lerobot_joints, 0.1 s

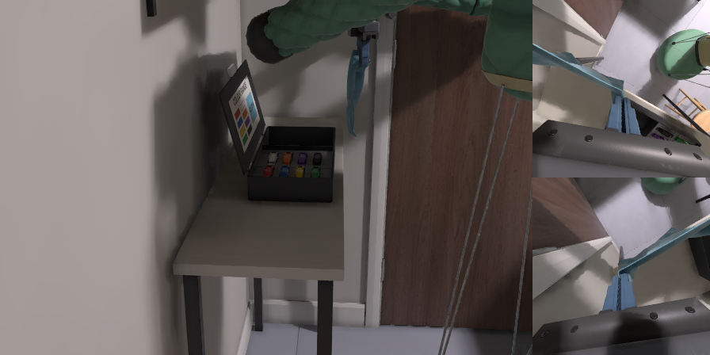R joints 51 52 -52 101 68 -100 21, 779 -366 239, -1 0 -100, -32 95 0, 3. L joints 66 7 -78 95 -114 99 -43, 670 -218 237, 0 0 -100, -81 59 -1, 3. Torso joints 886. Base. Camera -383 1341 593, 63 -69 -35, -74 -67 -2
{"right_j1.pos": 50.8, "right_j2.pos": 51.5, "right_j3.pos": -51.5, "right_j4.pos": 100.7, "right_j5.pos": 67.9, "right_j6.pos": -99.6, "right_j7.pos": 20.8, "right_grip.pos": 2, "left_j1.pos": 66.0, "left_j2.pos": 7.3, "left_j3.pos": -78.5, "left_j4.pos": 95.4, "left_j5.pos": -114.0, "left_j6.pos": 99.2, "left_j7.pos": -42.5, "left_grip.pos": 2, "t1.pos": 886.4, "forward.pos": 0.0, "left.pos": 0.0, "turn_left.pos": 0.0}

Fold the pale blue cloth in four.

{"right_j1.pos": 50.1, "right_j2.pos": 51.5, "right_j3.pos": -51.8, "right_j4.pos": 100.4, "right_j5.pos": 67.0, "right_j6.pos": -98.7, "right_j7.pos": 20.6, "right_grip.pos": 0, "left_j1.pos": 65.6, "left_j2.pos": 7.2, "left_j3.pos": -79.1, "left_j4.pos": 95.0, "left_j5.pos": -114.4, "left_j6.pos": 98.8, "left_j7.pos": -42.8, "left_grip.pos": 5, "t1.pos": 886.1, "forward.pos": 0.0, "left.pos": 0.0, "turn_left.pos": 0.0}
